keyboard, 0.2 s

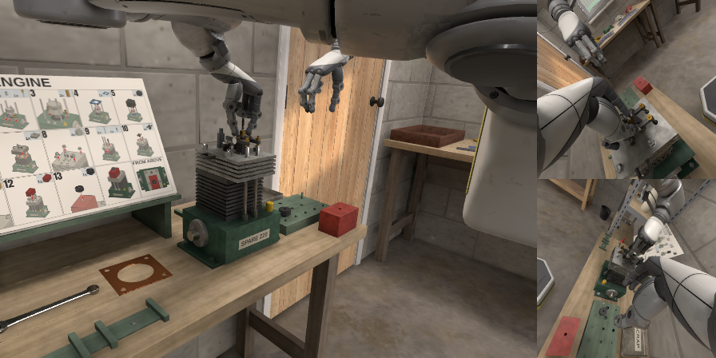R 145 80 930, -1 100 0, -85 -1 -52, 61, tips 12 12 134, 25 90 136, 7 90 136, -11 44 72. L -51 128 783, -2 100 0, -79 -1 -61, 8, tips 16 -33 134, 17 -68 135, 7 -46 77, -11 -44 68. Base. Camera 422, 2 29 96, 100 -6 0

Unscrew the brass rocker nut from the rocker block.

R> w1 L> d1 s1 e7 x6 thumb 1 -5 0 index 0 3 1 middle 0 -1 2 ring 0 1 3
